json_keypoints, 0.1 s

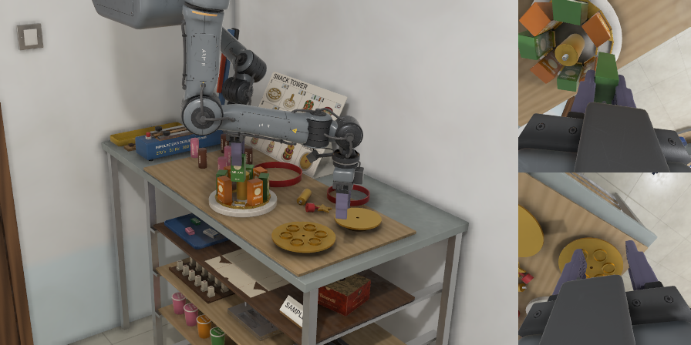R 332 -398 158, 0 0 -100, -74 -67 0, 57. L 264 -6 181, 0 0 -100, -71 -71 0, 27. Base. Camera -783 -1630 935, 53 76 -38, 82 -57 1
{"right": {"points": [332.1, -397.9, 277.7, 360.6, -372.0, 157.7, 303.9, -423.8, 157.7]}, "left": {"points": [264.1, -5.8, 301.3, 247.4, -23.0, 181.4, 280.7, 10.5, 181.2]}, "base": [0.0, 0.0, 0.000]}

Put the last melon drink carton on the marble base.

{"right": {"points": [332.0, -397.9, 277.6, 360.5, -372.0, 157.6, 303.7, -423.9, 157.6]}, "left": {"points": [265.2, -4.9, 275.0, 249.3, -21.0, 155.1, 280.8, 10.6, 155.0]}, "base": [0.1, 0.0, 0.000]}
